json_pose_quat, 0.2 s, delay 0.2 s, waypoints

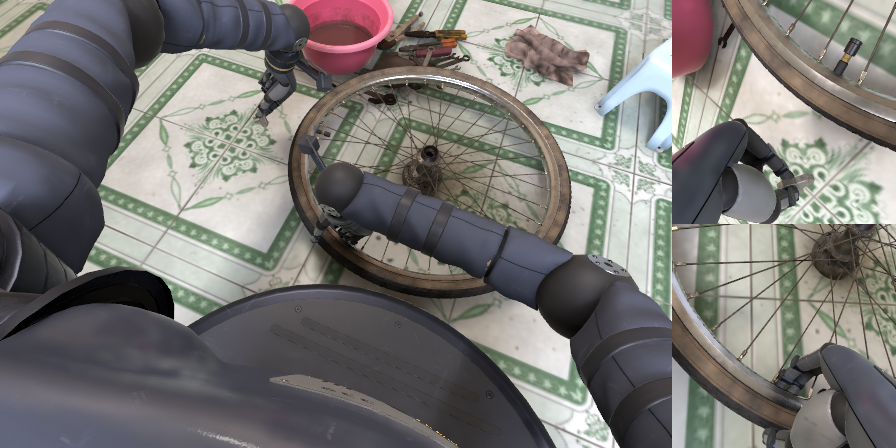R 396 172 61, -31 39 -87, 76 -46 -47, 35, tips 14 19 124, 24 69 126, 7 69 125, -10 43 56, -22 42 51. L 596 416 94, -52 47 -71, -81 0 59, 0, tips 14 -37 124, 16 -55 126, 7 -45 63, -10 -43 56, -22 -42 51. Camera 109 26 701, 43 19 -88, 40 -92 0
{"right": {"position": [0.396, 0.172, 0.061], "rotation": [0.251, -0.852, -0.457, 0.046], "gripper": 0.035, "thumb": [0.014, 0.019, 0.124], "index": [0.024, 0.069, 0.126], "middle": [0.007, 0.069, 0.125], "ring": [-0.010, 0.043, 0.056], "little": [-0.022, 0.042, 0.051]}, "left": {"position": [0.596, 0.416, 0.094], "rotation": [0.050, 0.600, -0.705, -0.375], "gripper": 0.000, "thumb": [0.014, -0.037, 0.124], "index": [0.016, -0.055, 0.126], "middle": [0.007, -0.045, 0.063], "ring": [-0.010, -0.043, 0.056], "little": [-0.022, -0.042, 0.051]}}

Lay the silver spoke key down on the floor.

{"right": {"position": [0.396, 0.172, 0.062], "rotation": [0.249, -0.856, -0.451, 0.043], "gripper": 0.027, "thumb": [0.013, 0.019, 0.124], "index": [0.024, 0.070, 0.126], "middle": [0.007, 0.070, 0.125], "little": [-0.021, 0.041, 0.051]}, "left": {"position": [0.599, 0.418, 0.058], "thumb": [0.015, -0.049, 0.120], "index": [0.018, -0.043, 0.121], "little": [-0.021, -0.042, 0.051]}}
